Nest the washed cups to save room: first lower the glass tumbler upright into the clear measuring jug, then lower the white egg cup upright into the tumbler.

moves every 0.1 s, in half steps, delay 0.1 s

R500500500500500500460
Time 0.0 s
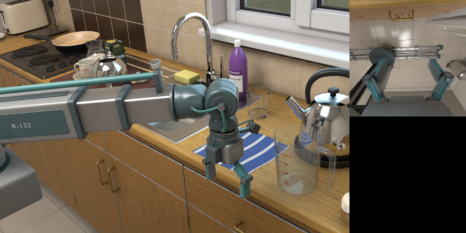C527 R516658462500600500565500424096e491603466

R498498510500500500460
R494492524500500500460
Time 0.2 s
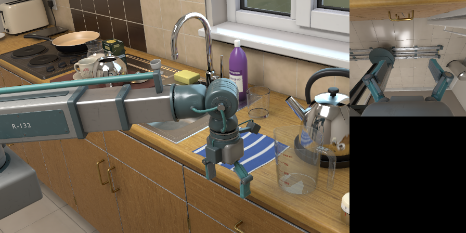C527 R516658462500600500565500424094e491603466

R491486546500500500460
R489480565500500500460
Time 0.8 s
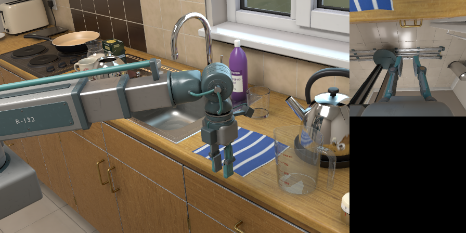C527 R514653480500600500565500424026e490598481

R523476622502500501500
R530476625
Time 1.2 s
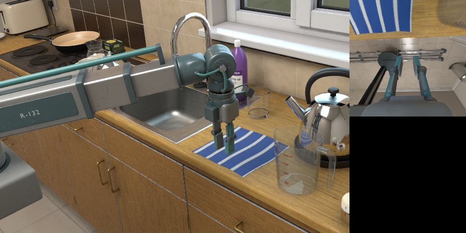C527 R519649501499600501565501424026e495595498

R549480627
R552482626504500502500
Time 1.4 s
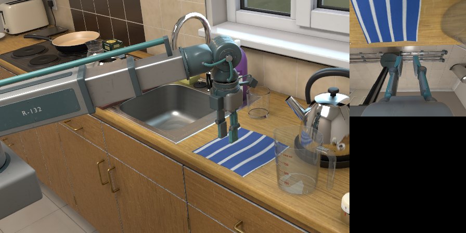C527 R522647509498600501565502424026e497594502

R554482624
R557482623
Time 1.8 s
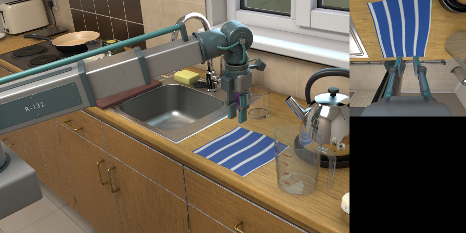C527 R532644532498600502565503424026e510590524

R564486622
R565486620504500502500
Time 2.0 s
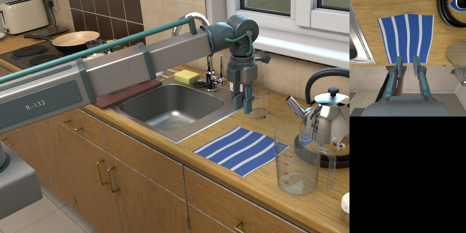C527 R538643542497600502565504424026e516589533

R565488620
R565492620
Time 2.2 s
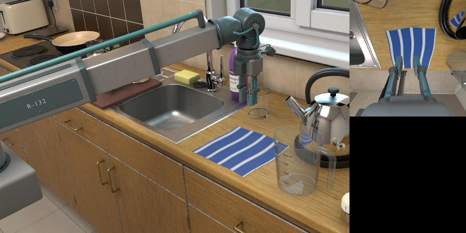C527 R543642552497600503565505424026e522588541

R567496621502500501500
R567500621502500501500
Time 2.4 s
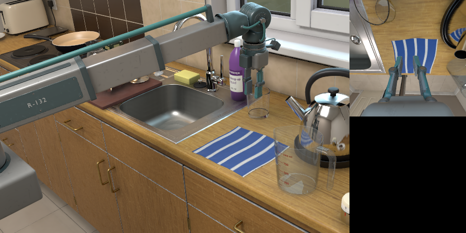C527 R547641559497600504565505424026e524588546

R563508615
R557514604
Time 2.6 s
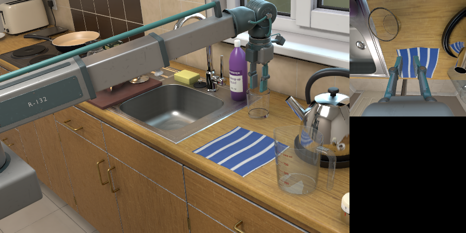C527 R553641569496600504565505424026e531587555

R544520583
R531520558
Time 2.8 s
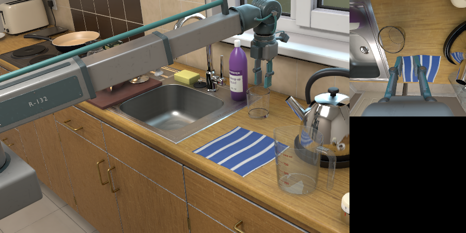C527 R558643579496600504565506424026e538589566

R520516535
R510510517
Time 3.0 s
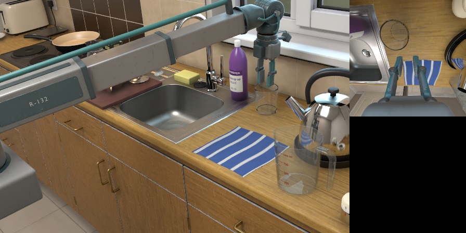C527 R560644582496600504565506424026e539590569

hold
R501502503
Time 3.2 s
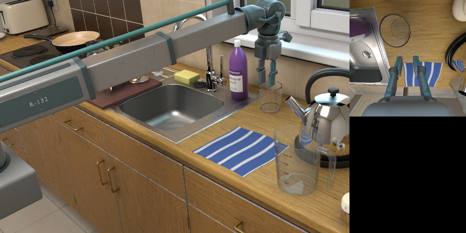C527 R561645584496600504565506424026e541591571

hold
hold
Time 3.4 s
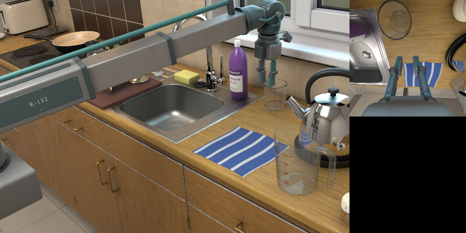C527 R561645584496600504565506424026e541591571

R503500508501486498500
R505500513501474498500
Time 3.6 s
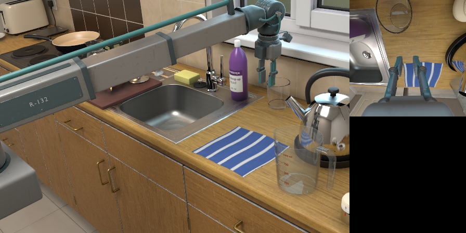C527 R561645584496600504565506424026e541591571

R505500518499462497500
R506502516499456497500
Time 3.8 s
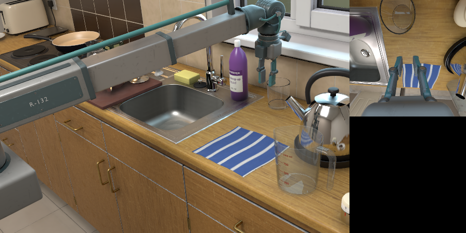C527 R562645585497600504573505432026e541591572

R506502516500454496500
R506500516500454496500
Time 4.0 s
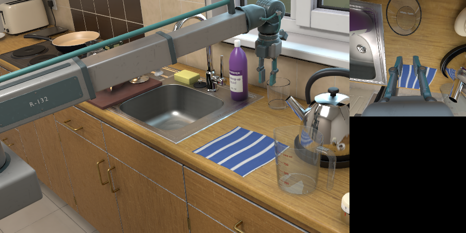C527 R562645586497600503580505440026e541591573

R504500515500454496500
R504500515500454496500
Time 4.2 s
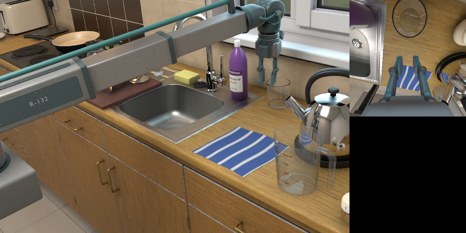C527 R562645588498600503587503451026e541591574

R505500513500454496500
R507500514500454496500
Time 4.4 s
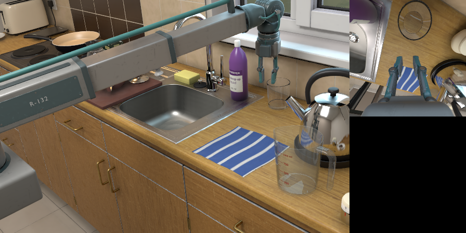C527 R563645589499600503593502463026e541591576

R507500514499454497500
R506500516499454497500
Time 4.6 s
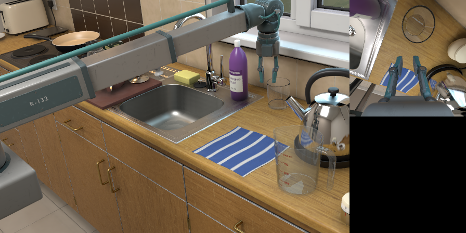C527 R563645590500600502598501479026e541591578

R504502515499454497500
R504502515500456496500
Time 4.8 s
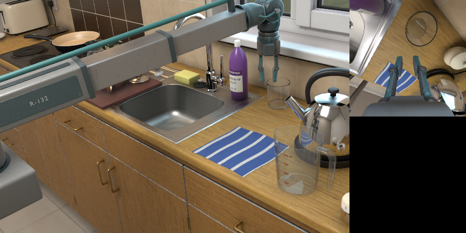C527 R564645591500600502599500489026e542591578

R504500515500456496500
R504500515500454496500
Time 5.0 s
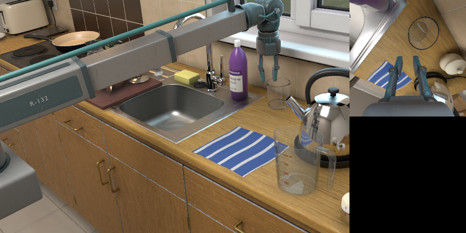C527 R564645592501600502600499501026e542591579

R506500516500454496500
R506500516500454496500
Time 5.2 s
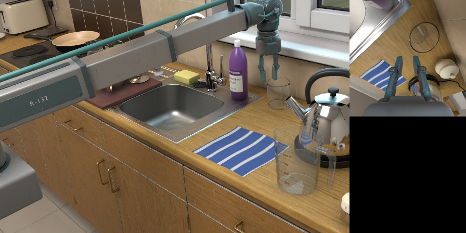C527 R565645594502600502599498515026e542591581

R507500514500454496500
R505500513500454496500
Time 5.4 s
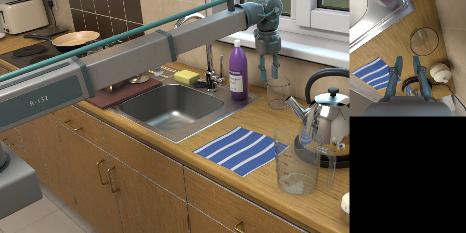C527 R565645595503600502595497531026e542591582

R505500513499454497500
R504502515501454498500
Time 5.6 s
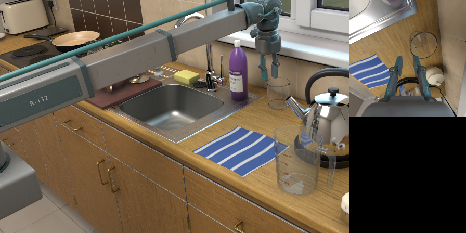C527 R566645596504600503590496543026e542591583

R506502516501458498500
R506502516502462496500
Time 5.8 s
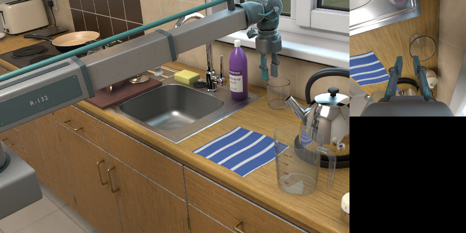C527 R566646598504600503584495554026e542591584

R505500513499474497500
hold
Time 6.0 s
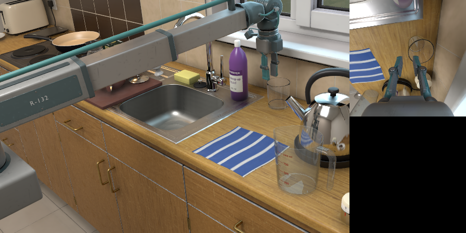C527 R566646599504600504579494561026e542591584

hold
hold
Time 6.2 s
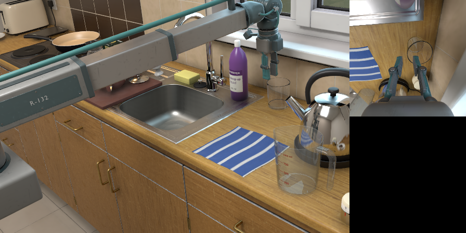C527 R567646599504600503577494563026e542591585

hold
R503514499
R506528496
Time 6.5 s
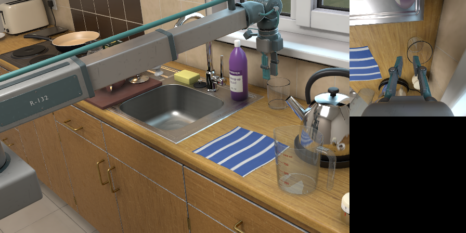C527 R567646599504600503577495564026e542591585

R508548497
R507558499
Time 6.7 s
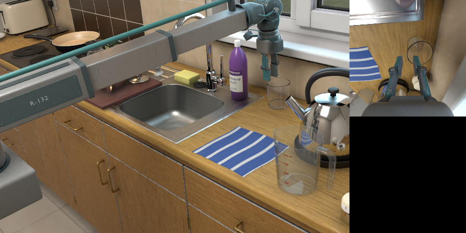C527 R567648599504600503577495563026e543595585

R504554500
R502542501
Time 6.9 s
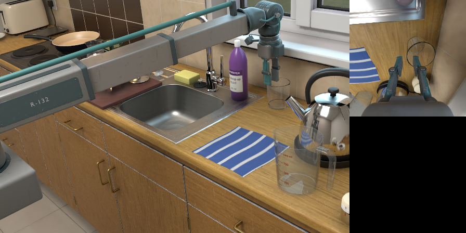C527 R568653599504600503577495563026e543599585

R500526500
R500512500
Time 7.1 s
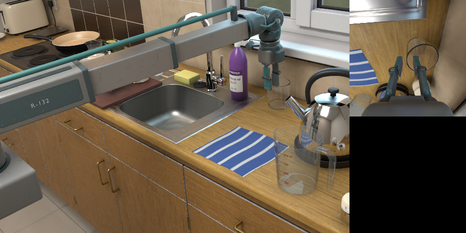C527 R568657599504600503577495563026e544601585

hold
R500500500500500500474
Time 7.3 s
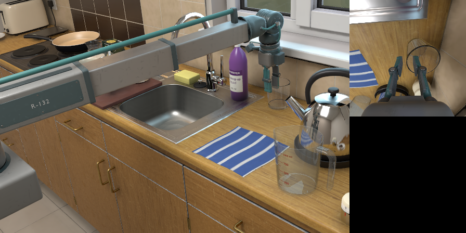C527 R568657599504600503577494563026e544602585

hold
hold
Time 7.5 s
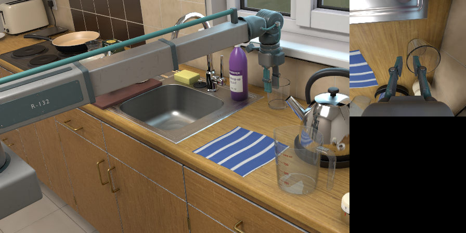C527 R568658599504600503577494563021e544602585

hold
hold
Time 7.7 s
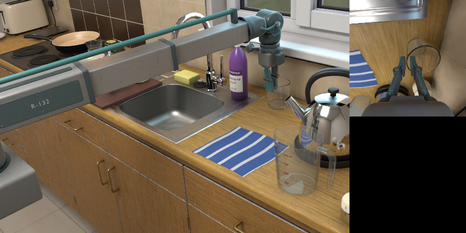C527 R568658599504600503577495563005e544602585

hold
hold
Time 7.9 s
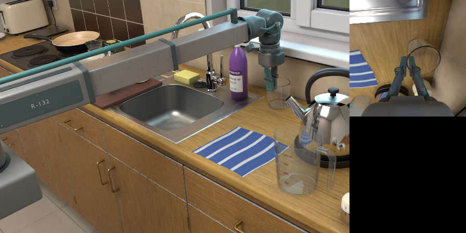C527 R568658599504600503577494563005e543602585

hold
R497484497
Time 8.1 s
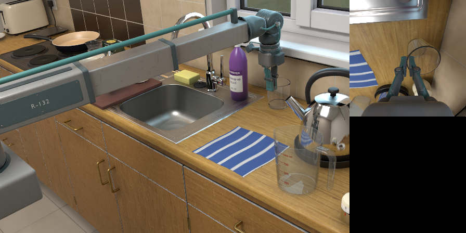C527 R568658599504600503577494564005e543602585

R494466493
R487438485
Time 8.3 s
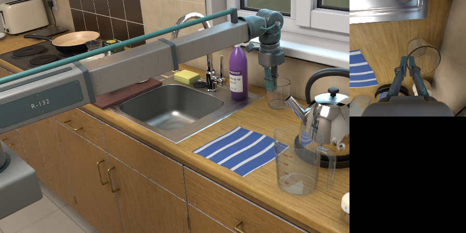C527 R568657599504600503577495563005e543602585

R481416479
R472404468
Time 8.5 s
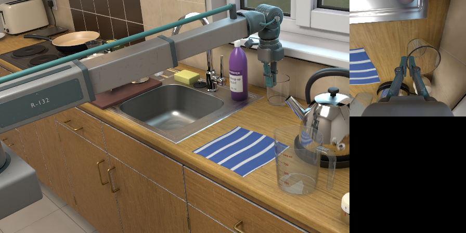C527 R567652598504600503577495563005e543598584

R468400458
R465408450
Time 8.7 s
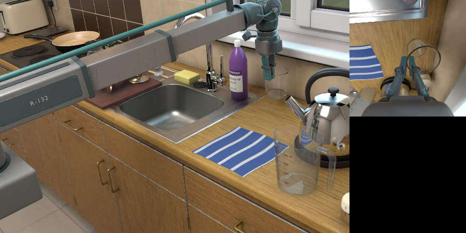C527 R565644595504600503577495563005e541591582

R462416442
R457428433
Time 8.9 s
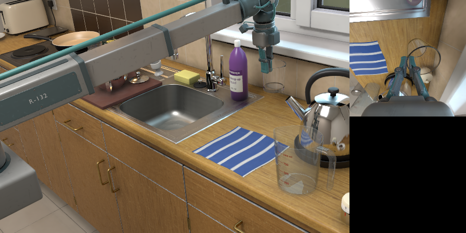C527 R561634590504600503577495563005e536581576

R455436423
R451446413
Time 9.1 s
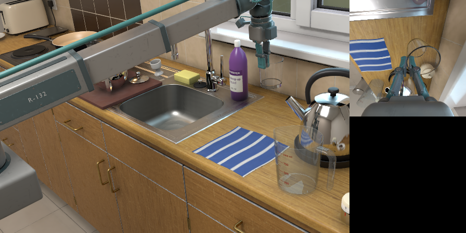C527 R557629584504600503577495563005e533577571

R448454405
R445464397
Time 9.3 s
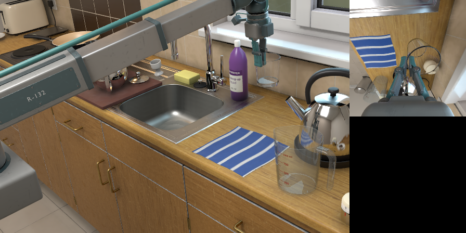C527 R554626578504600503577495563005e531575567

R443468387
R444472379
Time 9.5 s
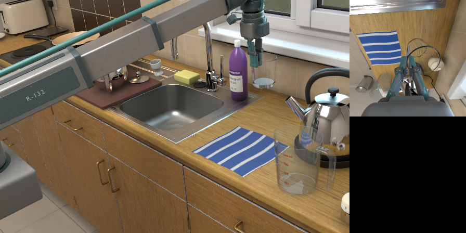C527 R550623570504600503577495563005e526572560

R444474375
R449476373
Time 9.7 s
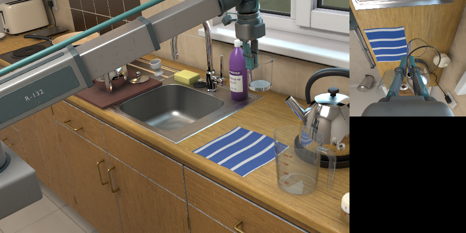C527 R544620557504600503577495563005e519569546

R456476371
R466478374
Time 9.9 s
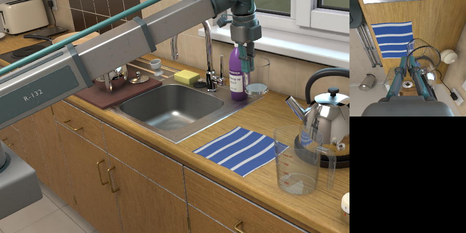C527 R541619549504600504577494563005e516569541

R477480378
R487482385
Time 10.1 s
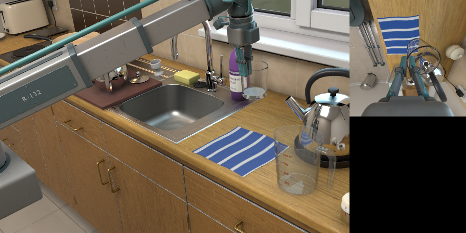C527 R538617538504600503577495563005e513567532

R497484392
R510486397
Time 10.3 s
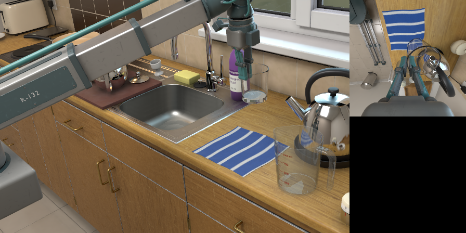C527 R537615527504600503577495563005e511566519

R521488402
R536492402
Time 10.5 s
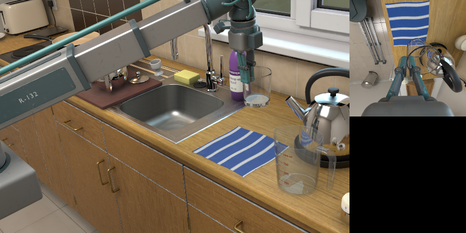C527 R538615519504600503577495563005e512565512

R551494400
R562500394
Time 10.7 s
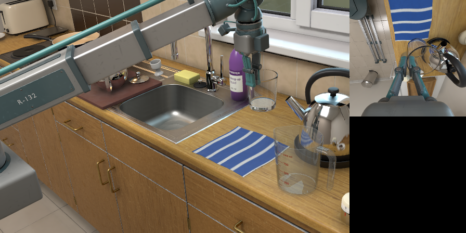C527 R542614510504600503577495563005e516564505

R569506388
R568512390
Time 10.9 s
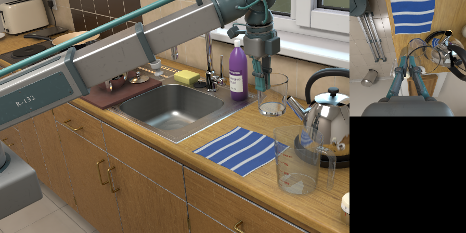C527 R547614501504600503577495563005e521565497

R562514398
R547512422
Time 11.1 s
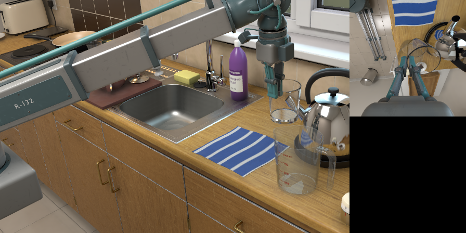C527 R552616494504600503577495563005e524565493

R532508446
R518504469
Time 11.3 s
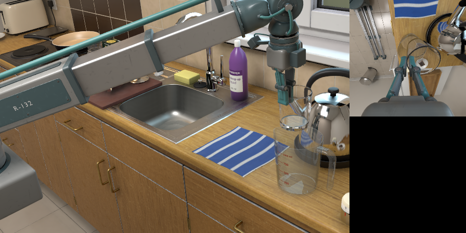C527 R556617488504600503577495563005e528566487

R509502484
hold
